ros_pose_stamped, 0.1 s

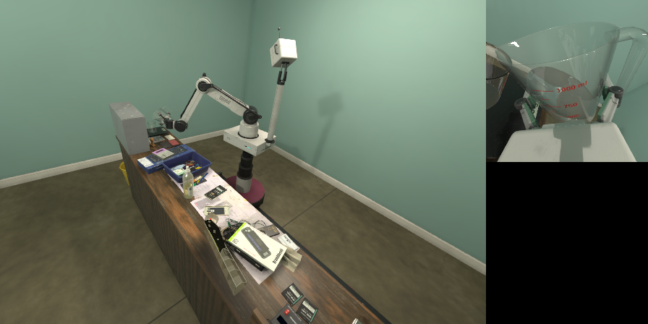R 380 -777 130, -33 -93 -14, -67 13 73, 118. Base. Camera 1403 967 902, -69 -49 -53, -63 77 10
pose: {position: {x: 0.3803, y: -0.7771, z: 0.1302}, orientation: {x: 0.647, y: -0.388, z: 0.128, w: 0.643}}
gripper: {position: 0.1177}
base: {forward: 0.0000, left: 0.0000, turn_left: 0.000}

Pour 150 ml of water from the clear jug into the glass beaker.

pose: {position: {x: 0.3817, y: -0.7768, z: 0.1372}, orientation: {x: 0.660, y: -0.359, z: 0.092, w: 0.653}}
gripper: {position: 0.0864}
base: {forward: 0.0001, left: 0.0001, turn_left: 0.000}
